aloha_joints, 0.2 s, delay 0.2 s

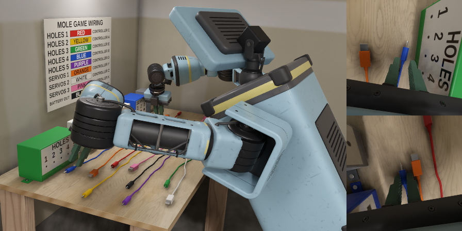R joints 139 34 -114 74 92 -88 119, 634 -325 14, 4 -29 -96, -99 -15 0, 12. L joints 138 44 -104 107 -104 91 -24, 567 276 31, 29 30 -91, 95 3 31, 19. Torso joints 317. Base. Camera -160 1042 506, 45 -84 -30, -87 -48 6
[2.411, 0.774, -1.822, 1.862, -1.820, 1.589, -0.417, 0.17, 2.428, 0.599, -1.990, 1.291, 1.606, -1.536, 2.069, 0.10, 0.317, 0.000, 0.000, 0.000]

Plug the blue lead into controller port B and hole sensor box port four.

[2.395, 0.781, -1.830, 1.863, -1.838, 1.573, -0.416, 0.17, 2.426, 0.599, -1.991, 1.290, 1.605, -1.534, 2.068, 0.00, 0.317, 0.000, 0.000, 0.000]
